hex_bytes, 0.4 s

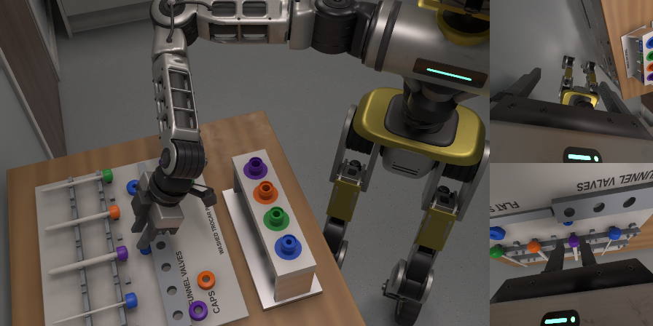R -202 841 486, -46 87 -19, 39 0 -92, 28. L 414 528 417, 0 100 0, -93 0 37, 110. Base. Camera 910, 0 79 62, 100 0 0

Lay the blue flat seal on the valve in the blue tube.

80D8028518688048BABEA800800800800800800000800800800
